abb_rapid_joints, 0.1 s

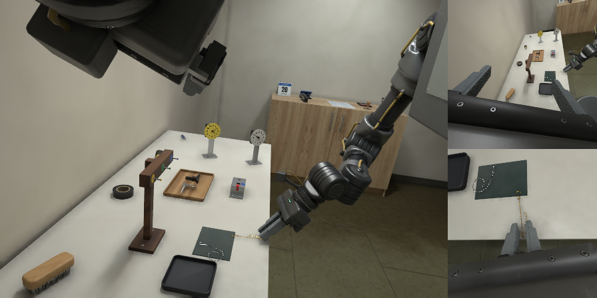R joints 14 27 -79 112 45 -65 -158, 407 -103 820, 62 16 -77, 25 -97 1, 13. L joints 59 75 -39 98 -53 41 -143, 534 372 1272, 35 -87 -34, -88 -20 -42, 110. Torso joints 855. Camera 398 624 1285, 18 -93 -33, -97 -22 10
T_ROB_R: MoveAbsJ [14.0,26.8,-78.6,111.9,45.4,-64.8,-157.7], vmax, fine, tool0;
T_ROB_R: g_MoveTo 13.2;
T_ROB_L: MoveAbsJ [59.1,74.7,-39.1,97.9,-53.4,41.3,-142.6], vmax, fine, tool0;
T_ROB_L: g_MoveTo 110.0;
Set_torso [855.0];

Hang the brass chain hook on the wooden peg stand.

T_ROB_R: MoveAbsJ [14.1,26.8,-78.3,111.9,44.6,-65.0,-157.1], vmax, fine, tool0;
T_ROB_R: g_MoveTo 17.4;
T_ROB_L: MoveAbsJ [59.0,74.8,-39.0,98.1,-53.3,41.4,-142.5], vmax, fine, tool0;
